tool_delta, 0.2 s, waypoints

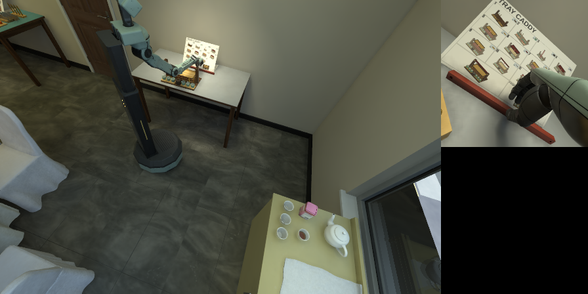R -134 1241 2117, 10 95 30, 32 -31 89, 23, tips 20 35 148, 30 77 150, 8 78 149, -13 48 79. Base. Camera 1303, 8 80 59, 99 -10 0

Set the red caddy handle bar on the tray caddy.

R500500500500500500502t500499500i500501500m500500500r500500501
